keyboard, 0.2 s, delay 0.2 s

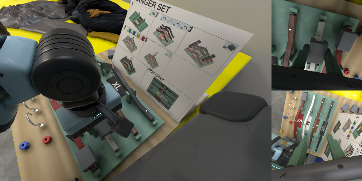R -108 -47 334, -22 97 1, 34 7 94, 46. L -88 311 120, -1 100 0, -77 -1 -63, 36. Base. Head -34 52. Camera 411, 0 79 61, 100 0 0

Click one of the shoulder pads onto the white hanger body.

L> d8 f12 s10 x36
